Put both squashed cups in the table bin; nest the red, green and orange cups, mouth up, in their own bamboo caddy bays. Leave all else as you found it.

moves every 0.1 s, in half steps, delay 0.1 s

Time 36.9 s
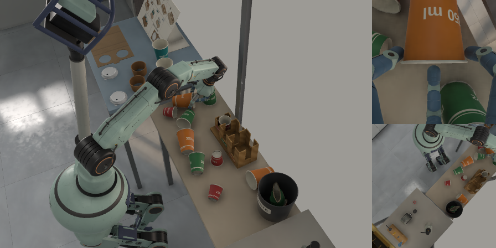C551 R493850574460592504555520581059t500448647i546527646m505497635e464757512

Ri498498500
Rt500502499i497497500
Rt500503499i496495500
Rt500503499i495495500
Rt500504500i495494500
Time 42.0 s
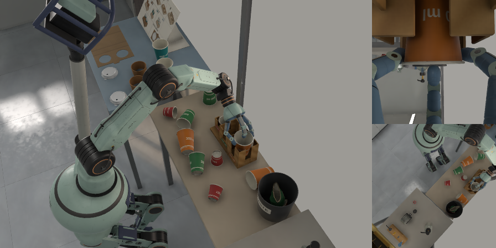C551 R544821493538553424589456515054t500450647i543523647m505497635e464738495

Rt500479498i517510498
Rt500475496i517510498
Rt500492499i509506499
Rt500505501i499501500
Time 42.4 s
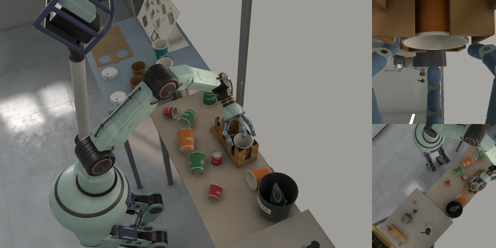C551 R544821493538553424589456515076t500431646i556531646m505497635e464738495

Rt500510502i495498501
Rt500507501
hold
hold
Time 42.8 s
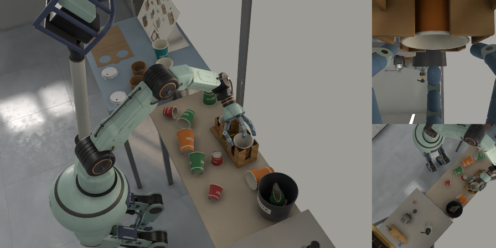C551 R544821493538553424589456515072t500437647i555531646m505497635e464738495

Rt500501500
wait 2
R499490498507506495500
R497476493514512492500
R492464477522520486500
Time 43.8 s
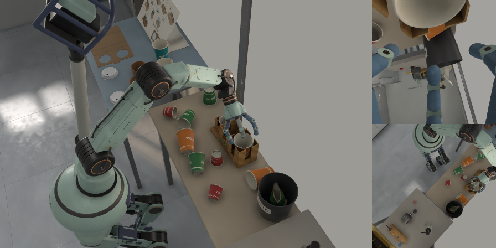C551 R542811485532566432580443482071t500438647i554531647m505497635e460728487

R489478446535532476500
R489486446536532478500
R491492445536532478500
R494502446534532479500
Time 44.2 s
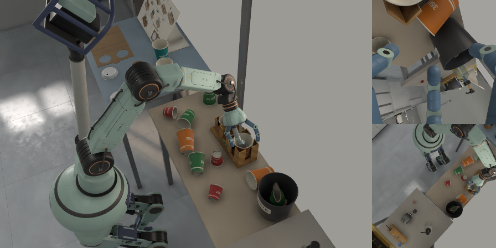C551 R540807474529578444561440449071t500438647i554531647m505497635e454718476

R496512445534532479500
R498526451533530477500
R499538457535530476500
R501548467536530478500
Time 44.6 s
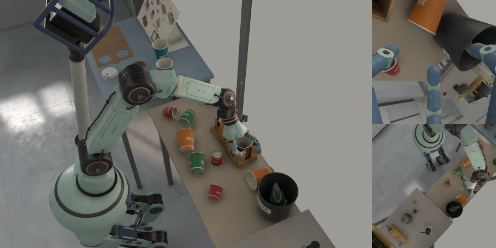C551 R539812463531585458536449422071t500438647i554531647m505497635e449713467

R504554474534530479500
R505558482534530479500
R506558489532528479500
R504546494523522483500
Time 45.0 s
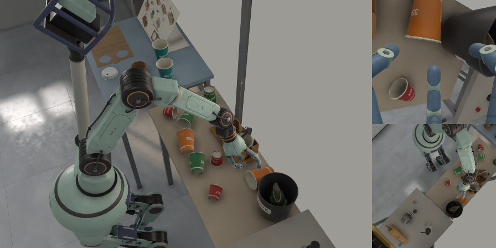C551 R540824458537589473509468406071t500438647i554531647m505497635e450713463

R503530497513512490500
R500514500507506495500
hold
hold
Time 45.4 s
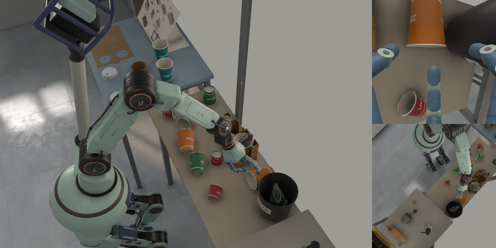C551 R541829458541588478498477403071t500438647i554531647m505497635e452715462

R504512498
R510526498
R515544494
R516558493
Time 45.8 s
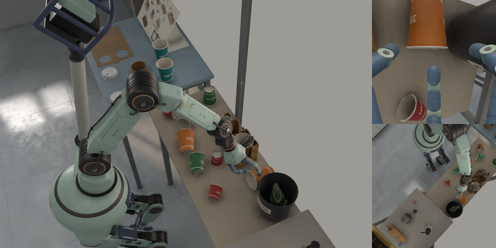C551 R542833457541589478498477403071t500438647i554531647m505497635e454716462

R515560494500498500500
R511552495
R507540495
R505528496500500500500
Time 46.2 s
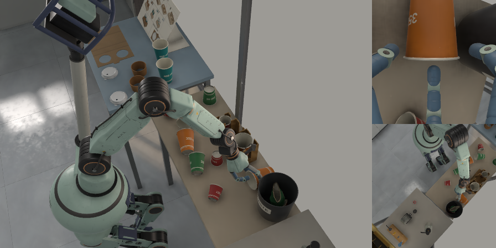C551 R545845456541589478499476403071t500438647i554531647m505497635e462723462

R505516498
R504510498
hold
hold
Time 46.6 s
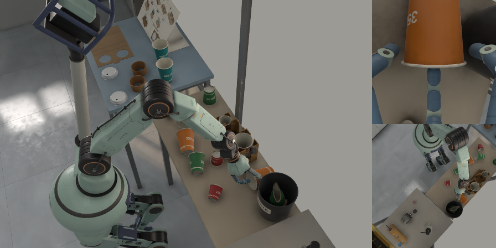C551 R546849455541589478499477403071t500438647i554531647m505497635e465726462

hold
Rt500511500i490494500
hold
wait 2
Rt500503500i497498500
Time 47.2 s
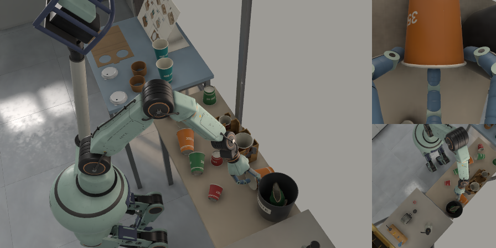C551 R546849455541589478499477403058t500448647i545526647m505497635e465726462

Rt500504500i496498500
Rt500505499i494497499
Ri494496499
Ri494494499
Rt500504500i496493500
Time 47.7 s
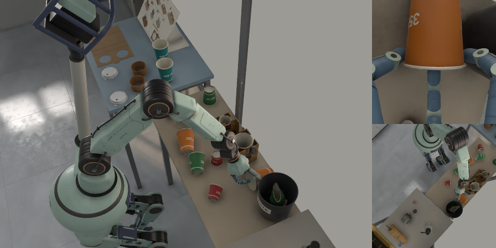C551 R546848455541589478499477403055t500450646i543527646m505497635e465726462

hold
hold
R502482499492494501500
R503460497485488505500
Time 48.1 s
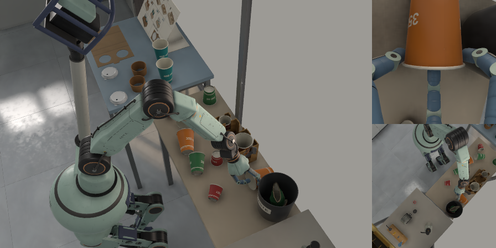C551 R546848455541589478499477403054t500450646i543525646m505497635e465726462

R505434498473478508500
R506414499463470510500
R506402504456468515500
R507400510455468517500
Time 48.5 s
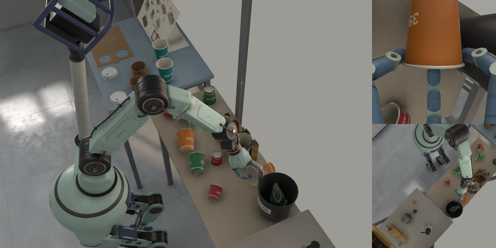C551 R547835455541585468515459410054t500450646i543525647m505497635e460721464

R504406520455468517500
R504410529456470519500
R502416539455472522500
R500422546456472524500
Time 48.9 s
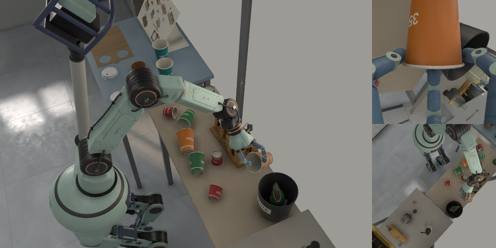C551 R548814458540577451541437435054t500450646i542524647m505497635e454717468

R497426554456472524500
R494432561457474525500
R494440570456476528500
R494450577456478530500
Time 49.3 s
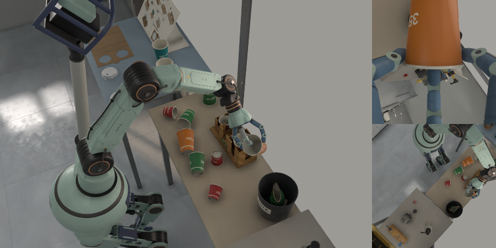C551 R547797469540565436564430468054t500450646i542524647m505497635e452717475

R493464584456480530500
R490482587458482529500
R492510576462486528500
R497532558467488525500
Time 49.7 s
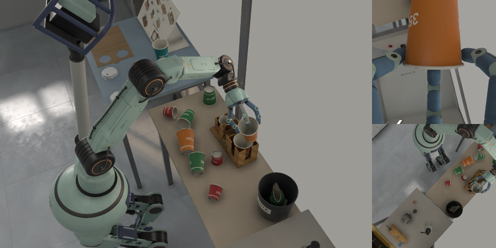C551 R544789486538551423581441501054t500450646i542524647m505497635e456724486

R503538536478492519500
R504532518484494513500
R502520505
hold
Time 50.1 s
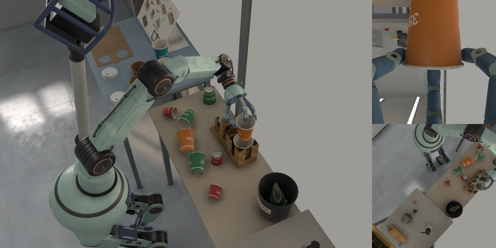C551 R544795495536542417588456516054t500450646i542524647m505497635e461734495

hold
hold
R500514500
R499530503
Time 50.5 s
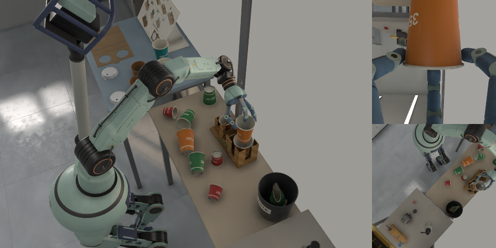C551 R544796495536541416588456517053t500450646i542524647m505497635e461735496

R498552501500502500500
R498568501502502499500
R498574501
R498566501
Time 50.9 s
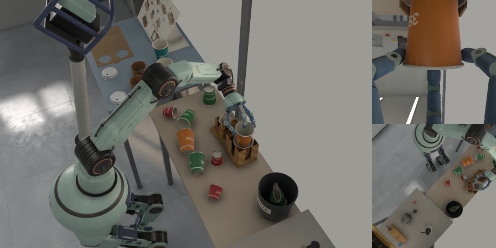C551 R544808495536541416588456516053t500450646i542524647m505497635e463739498

R500550500
R500536500
R500522500
R500512500
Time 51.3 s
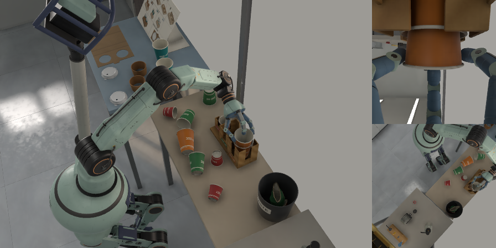C551 R544818495536541416588456516053t500450646i542524647m505497635e466745500

R500504500
hold
R500500500
hold
Rt500488500i510506500
Rt500479498i517510498
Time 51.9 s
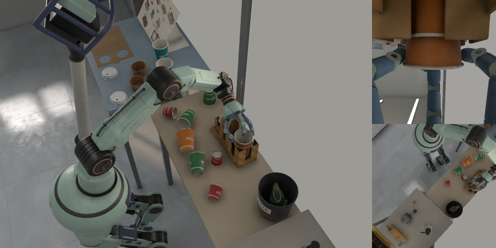C551 R544819495536541416588456516053t500450646i542524647m505497635e467745500

Rt500476496i517510498
Rt500492499i509505499
Rt500504501i500500501
Rt500509502i496498501
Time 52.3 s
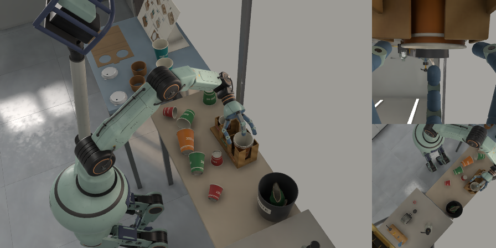C551 R544819495536542416588456516081t500428644i558533645m505497635e467745500

Rt500507502i495498501
hold
hold
hold
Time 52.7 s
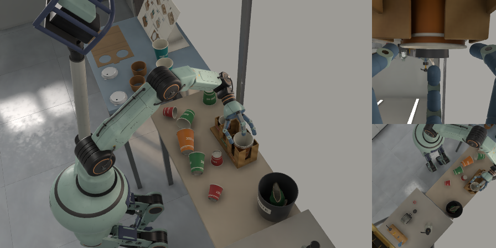C551 R544819495536542416588456516071t500438647i554531647m505497635e466745500

R500490500498492505500
R499478503496484511500
R488464507495470518500
R477458512491460526500
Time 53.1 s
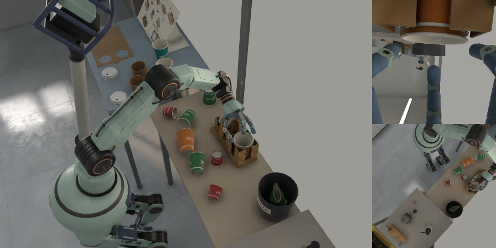C551 R544816496541542419589461524071t500438647i554531647m505497635e465743499

R464464518490456528500
R458476523490454528500
R454486524490454528500
R454492524489454531500
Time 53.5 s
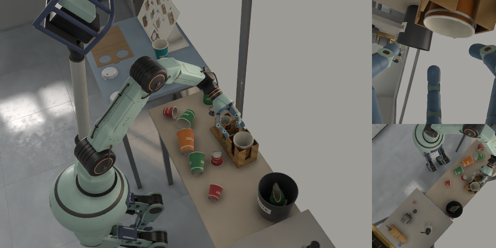C551 R536809500557546432581482556071t500438647i554531647m505497635e455728494

R453496523491456530500
R452498525491454530500
R451500523490454528500
R452502525490454528500
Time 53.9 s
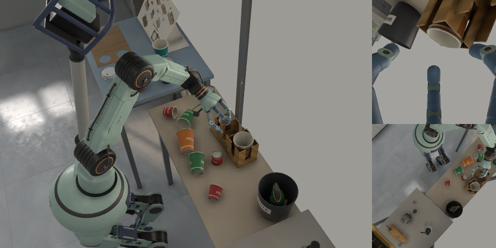C551 R526809506567555450558502581071t500438647i554531647m505497635e445717488

R454504524489454531500
R454506524489454531500
R451506523491454530500
R451508523491454530500
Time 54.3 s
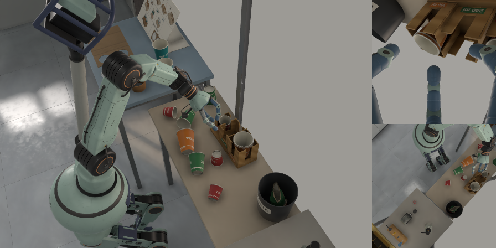C551 R516810512568566469525519595071t500438647i554531647m505497635e437710481

R451510523491454530500
R451512523490456528500
R449514522489454529500
R449514522489454531500
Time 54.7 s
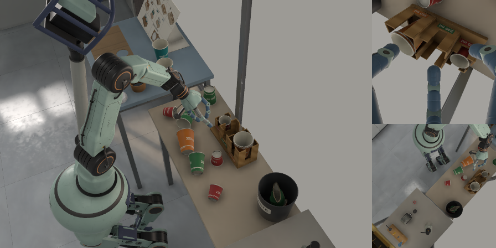C551 R505813517560578486487528595071t500438647i554531647m505497635e431705474

R451516522491454530500
R451518522491454530500
R451522522490456528500
R452526521490456528500
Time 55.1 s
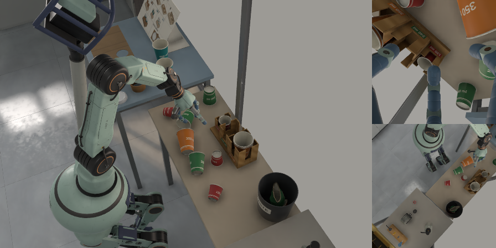C551 R493817522545589497450527582071t500438647i554531647m505497635e428703470

R453530518490456528500
R457534517490456528500
R463540514492458527500
R470544511491460526500
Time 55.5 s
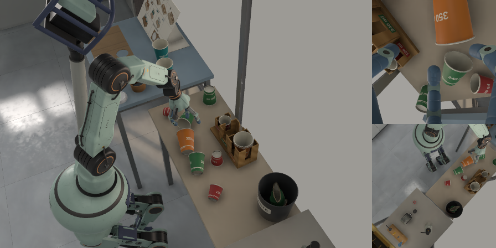C551 R483824526526596502422520560071t500438647i554531647m505497635e429704472

R481536506493470518500
R492524501497482512500
R497512499
R500504500501496502500
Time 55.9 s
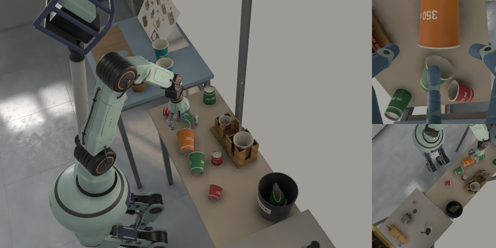C551 R479831527514599502411512543071t500438647i554531647m505497635e433707476

R500500500500498500500
hold
R500502500
R499514498
R499530498
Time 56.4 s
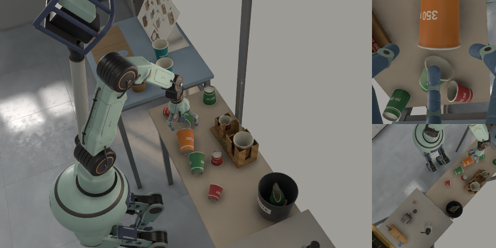C551 R479831527514599502410512542071t500438647i554531647m505497635e434707476

R499548498498500501500
R497562499
R500556500
R500542500
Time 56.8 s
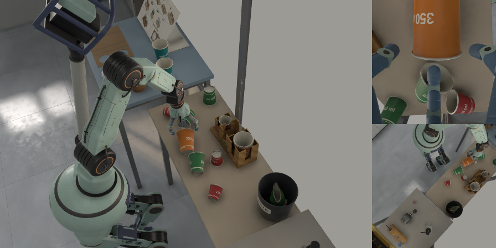C551 R479841527513599501410512542070t500438647i554531647m505497635e439711481

R500524500
R500512500
hold
hold
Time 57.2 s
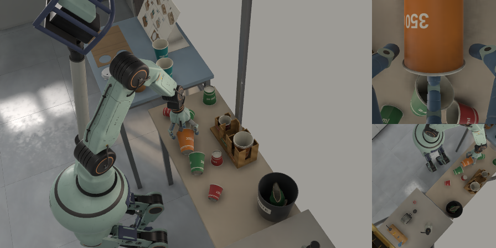C551 R479847527513599501410512542071t500438647i554531647m505497635e442714485

hold
Rt500511500i490494500
hold
hold
hold
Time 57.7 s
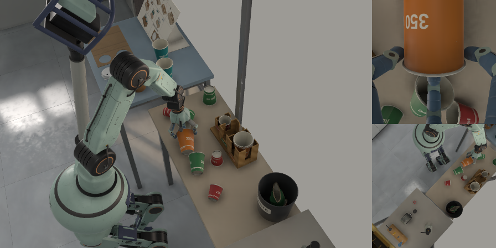C551 R479847527513599501410512542058t500447647i546527647m505497635e442714485

Rt500503499i497498500
Rt500504499i496496500
Rt500505499i495495500
Rt500505499i494494499
Rt500505500i494493499
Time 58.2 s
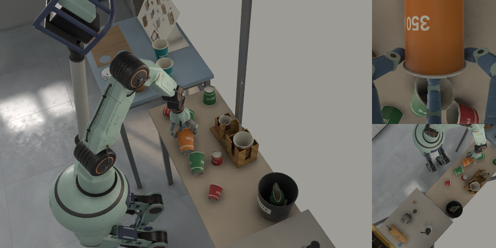C551 R479847527513599501410512542056t500449646i544526647m505497635e442714485

Ri494492499
hold
hold
R502490499500506496500
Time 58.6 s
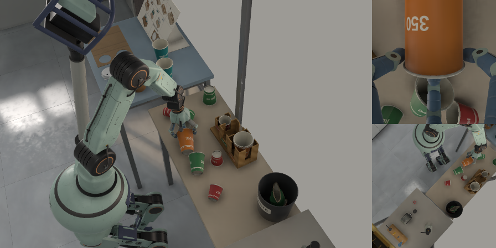C551 R479847527513599501410512542055t500450646i543525646m505497635e442714485

R504476500500514491500
R509456500500522485500
R513438501499532478500
R516426497501538473500
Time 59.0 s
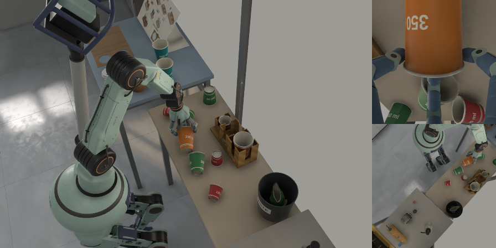C551 R480842527520598500416517551054t500450646i543524646m505497635e438711483

R520422496504540470500
R525420493508542468500
R533418490510542467500
R539420485512542467500
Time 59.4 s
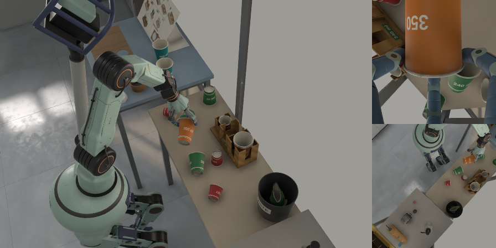C551 R485825526539592494439530573054t500450646i543524646m505497635e430705476

R546428480513540466500
R555434476515538465500
R559442474517538464500
R562450471521536463500
